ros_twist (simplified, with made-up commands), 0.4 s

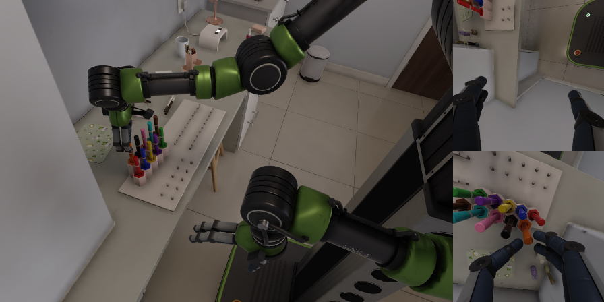R 617 4 157, -4 11 -99, -35 93 12, 16, tips 0 -17 145, 12 16 147, -12 15 146. L 246 222 206, 47 0 -88, -88 0 -47, 126, tips 0 75 145, 12 -74 147, -12 -74 147. Base. Camera 231 463 785, 13 -65 -75, -95 -31 11

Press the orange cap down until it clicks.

right_twist: {linear: {x: -0.039, y: 0.070, z: 0.085}, angular: {x: 0.13, y: 0.06, z: -0.03}}
right_gripper: {position: 0.066}
right_thumb: {thumb_x: 0.000, thumb_y: -0.067, thumb_z: 0.000}
right_index: {index_x: 0.000, index_y: 0.067, index_z: 0.000}
right_middle: {middle_x: 0.000, middle_y: 0.069, middle_z: 0.002}
left_twist: {linear: {x: 0.000, y: 0.000, z: 0.000}, angular: {x: 0.00, y: 0.00, z: 0.00}}
left_gripper: {position: 0.126}
left_thumb: {thumb_x: 0.000, thumb_y: 0.000, thumb_z: 0.000}
left_index: {index_x: 0.000, index_y: 0.000, index_z: 0.000}
left_middle: {middle_x: 0.000, middle_y: 0.000, middle_z: 0.000}
cmd_vel: {linear: {x: 0.000, y: 0.000}, angular: {z: 0.000}}
